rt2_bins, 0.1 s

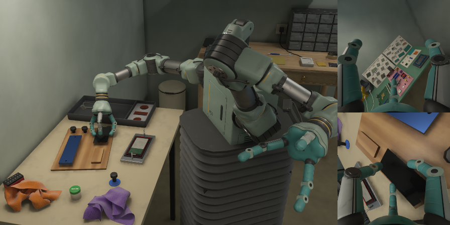R 515 -346 38, 16 57 -80, -22 -77 -59, 66, tips 0 -37 146, 39 20 146, -38 19 146. L 245 600 480, 87 49 -7, 48 -87 -13, 142, tips 0 82 147, 71 -41 147, -71 -41 147. Base. Camera 601 1049 915, -25 -83 -49, -96 29 -2

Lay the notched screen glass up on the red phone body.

0 128 128 128 128 128 128 164 128 128 128 128 128 128 128 128 128 128 128 128 128 128 128 0 128 128 128 128 128 128 128 128 128 128 128 128
